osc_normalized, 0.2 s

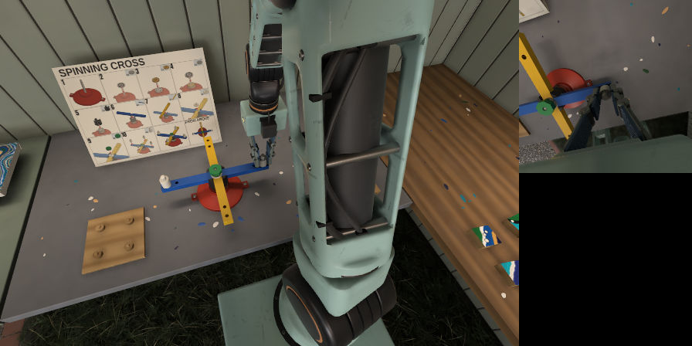R 413 -16 116, 0 0 -100, 0 -100 0, 22. Base. Camera -9 115 647, 57 -16 -81, -28 -96 0

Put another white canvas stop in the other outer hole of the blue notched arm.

[0.000, 0.000, 0.000, 0.000, 0.000, 0.000, 0.51, 0.000, 0.000, 0.000]
